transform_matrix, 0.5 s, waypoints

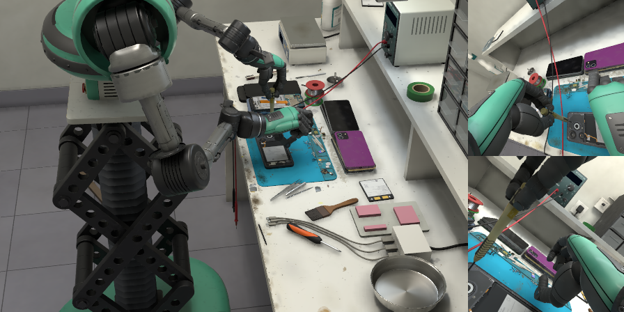R 429 51 816, 61 12 -79, 77 16 62, 16, tips 17 25 106, 17 68 107, 6 44 74, -10 41 66, -21 39 60. L 361 138 896, 2 4 -100, -84 -53 -4, 5, tips 15 -38 124, 24 -57 125, 6 -58 125, -10 -43 56, -22 -42 51. Base. Camera 75 -1509 1888, 9 81 -58, 99 -12 -1
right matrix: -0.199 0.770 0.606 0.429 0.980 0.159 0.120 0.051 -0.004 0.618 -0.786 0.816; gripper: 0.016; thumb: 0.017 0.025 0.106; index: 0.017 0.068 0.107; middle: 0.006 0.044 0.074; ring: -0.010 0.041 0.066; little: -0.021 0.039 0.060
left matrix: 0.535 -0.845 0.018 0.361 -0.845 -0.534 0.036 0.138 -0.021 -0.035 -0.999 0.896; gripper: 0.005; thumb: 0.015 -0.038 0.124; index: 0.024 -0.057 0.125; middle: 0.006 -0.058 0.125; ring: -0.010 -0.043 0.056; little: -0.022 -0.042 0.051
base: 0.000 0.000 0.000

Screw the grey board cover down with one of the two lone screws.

right matrix: -0.199 0.770 0.606 0.429 0.980 0.159 0.119 0.051 -0.005 0.618 -0.786 0.816; thumb: 0.017 0.025 0.107; index: 0.017 0.068 0.108
left matrix: 0.535 -0.845 0.018 0.361 -0.845 -0.534 0.036 0.139 -0.021 -0.035 -0.999 0.892; gripper: 0.000; thumb: 0.015 -0.048 0.120; index: 0.022 -0.052 0.123; middle: 0.006 -0.052 0.122; ring: -0.011 -0.042 0.057; little: -0.021 -0.041 0.051
